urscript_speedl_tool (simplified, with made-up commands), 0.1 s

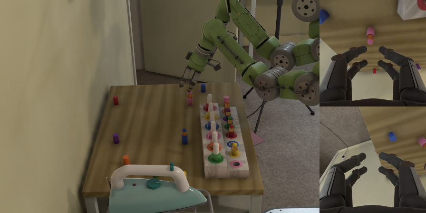R 154 810 1743, -33 94 12, -34 0 -94, 27, tips 18 -22 147, 18 22 147, -18 21 146, -18 -22 147. L 60 847 1564, -41 91 7, -20 -1 -98, 25, tips 18 20 147, 18 -20 146, -18 -20 147, -18 20 147. Base. Camera 946, -3 52 86, 100 5 0

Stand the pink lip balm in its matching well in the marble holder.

right: speedl(in_tool([0.000, 0.000, 0.000, 0.00, 0.00, 0.00]), a=5)
right: rq_move(199)
right: set_thumb([0.000, 0.000, 0.000])
right: set_index([0.000, 0.000, 0.000])
right: set_middle([0.000, 0.000, 0.000])
right: set_ring([0.000, 0.000, 0.000])
left: speedl(in_tool([0.003, -0.014, 0.024, 0.03, 0.00, -0.02]), a=5)
left: rq_move(205)
left: set_thumb([0.000, 0.000, 0.000])
left: set_index([0.000, 0.000, 0.000])
left: set_middle([0.000, 0.000, 0.000])
left: set_ring([0.000, 0.000, 0.000])
set_base([0.000, 0.000, 0.00])
